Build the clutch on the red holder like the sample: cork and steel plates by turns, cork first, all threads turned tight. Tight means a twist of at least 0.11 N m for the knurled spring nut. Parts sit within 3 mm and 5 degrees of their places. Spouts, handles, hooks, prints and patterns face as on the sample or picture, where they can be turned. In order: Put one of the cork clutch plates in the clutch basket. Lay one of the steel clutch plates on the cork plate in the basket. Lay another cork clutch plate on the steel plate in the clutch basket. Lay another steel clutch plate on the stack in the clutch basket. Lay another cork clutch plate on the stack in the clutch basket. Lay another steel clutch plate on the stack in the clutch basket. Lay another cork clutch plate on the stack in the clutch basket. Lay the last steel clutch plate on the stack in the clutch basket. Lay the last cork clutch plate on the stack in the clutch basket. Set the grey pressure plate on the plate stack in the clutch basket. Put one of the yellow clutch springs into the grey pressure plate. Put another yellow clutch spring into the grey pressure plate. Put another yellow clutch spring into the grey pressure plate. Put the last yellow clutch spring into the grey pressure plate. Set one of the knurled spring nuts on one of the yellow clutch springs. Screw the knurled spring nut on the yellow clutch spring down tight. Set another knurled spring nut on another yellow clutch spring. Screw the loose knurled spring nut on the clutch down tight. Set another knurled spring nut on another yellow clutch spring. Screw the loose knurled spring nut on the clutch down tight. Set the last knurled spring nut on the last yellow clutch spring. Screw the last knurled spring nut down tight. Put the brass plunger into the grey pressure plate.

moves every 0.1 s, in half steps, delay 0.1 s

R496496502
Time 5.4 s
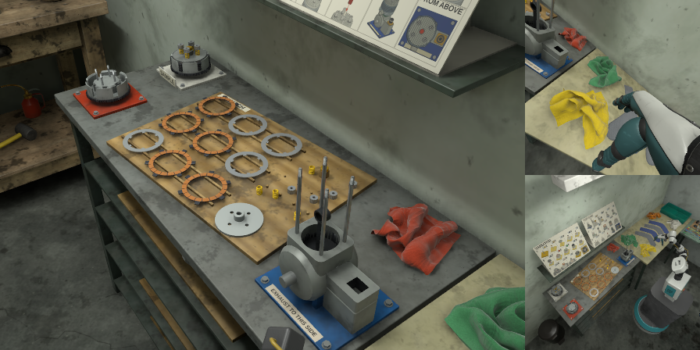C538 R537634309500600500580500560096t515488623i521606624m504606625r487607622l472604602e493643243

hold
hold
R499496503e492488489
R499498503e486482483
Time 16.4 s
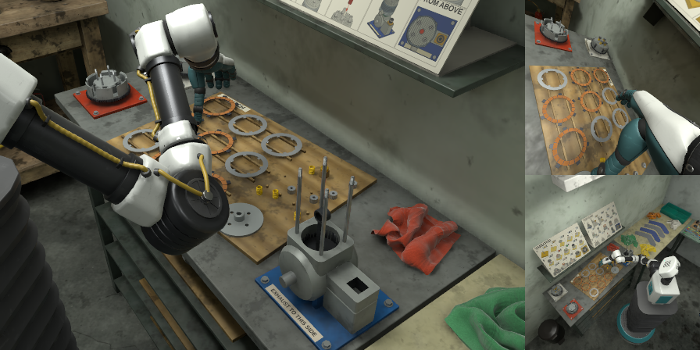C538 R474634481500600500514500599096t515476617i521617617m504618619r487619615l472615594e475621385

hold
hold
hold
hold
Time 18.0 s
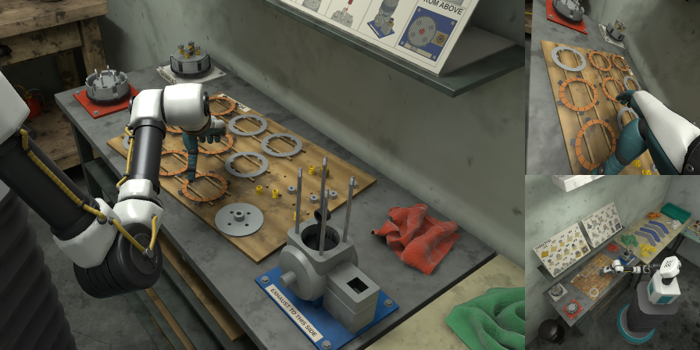C538 R468669480500600500511500599096t515476617i521617617m504618619r487619615l472615594e451639381

R496516501
hold
R498496501
hold
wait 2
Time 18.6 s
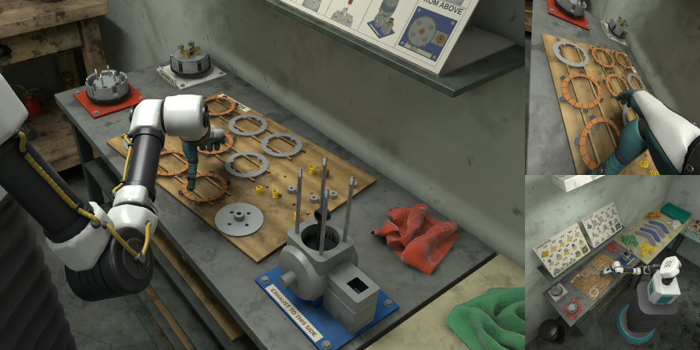C538 R468673480500600500511500599096t515476617i521617617m504618619r487619615l472615594e448641380

hold
R500496500
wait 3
R503514488i500499500m500499500r500499500
R507530477
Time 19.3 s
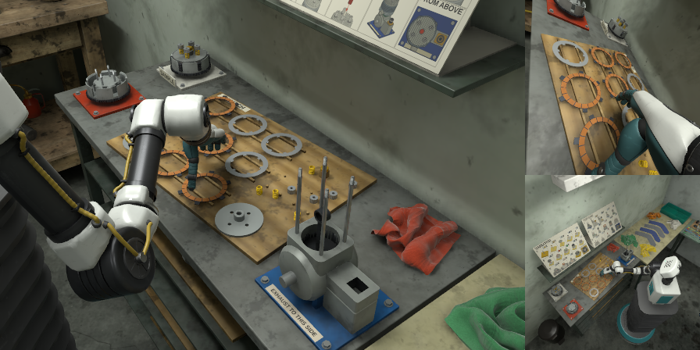C538 R468673480500600500511500599096t515476617i521617617m504618619r487619615l472615594e448641380

R507542477
R503542488
R499534496
R497520500
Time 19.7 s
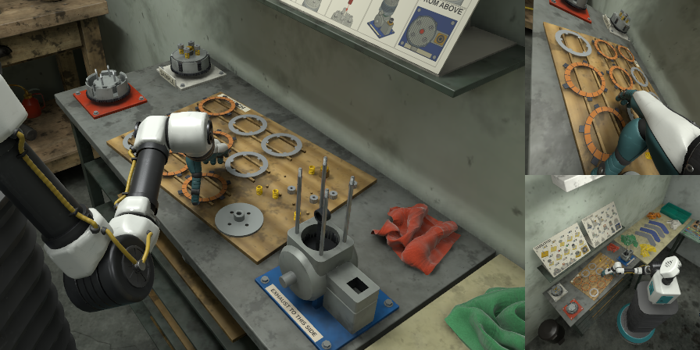C538 R469682476500600500511500599096t515476617i521616617m504617619r487618615l472615594e447641375

R497508502
hold
hold
hold
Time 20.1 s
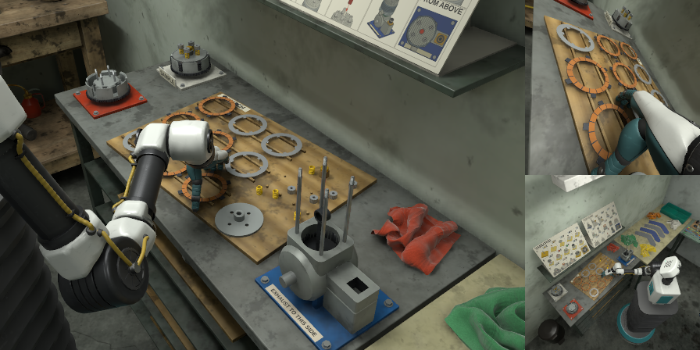C538 R469684476500600500511500599096t515476617i521616617m504617619r487618615l472615594e447641375

Rt500505503i500497503m500496503r500496503l500495504
hold
Ri500496503m500495503r500496503l500495504
Ri500495503m500494503r500496503l500498501
Rt500502501r500497502
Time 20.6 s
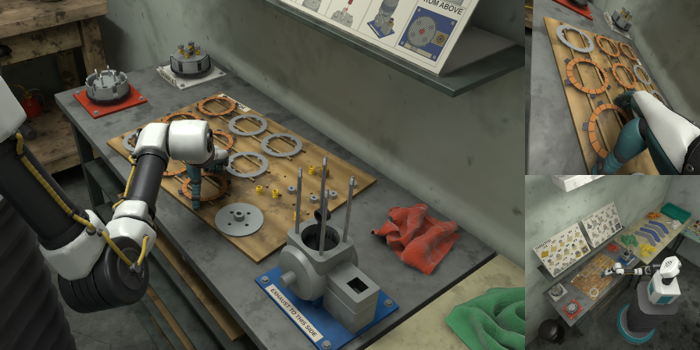C538 R469684476500600501511499599096t515481619i521613620m504616621r487614618l472609599e447641375

hold
Rt500505501i500496501m500494502
Rt500511503i500493502m500492502
Rt500515503i500491502m500490502
